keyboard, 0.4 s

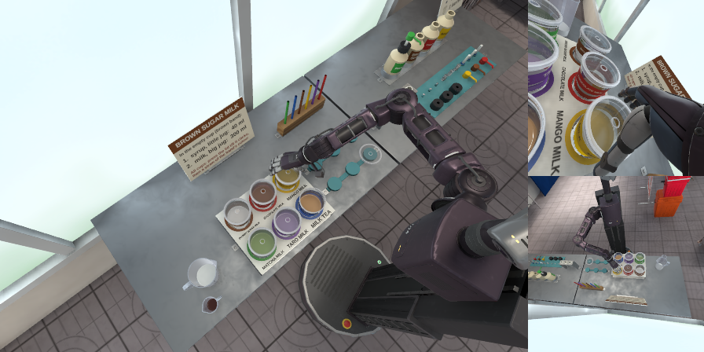R 107 1033 436, 0 100 -2, -100 0 0, 81, tips 7 -20 98, 21 100 99, 2 103 101, -14 97 98, -24 97 79. Base. Camera 1186, 2 93 38, 100 -2 0

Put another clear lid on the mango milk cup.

> a2 r2 thumb 1 -3 -2 index -1 3 -2 middle 1 0 1 ring 1 1 0
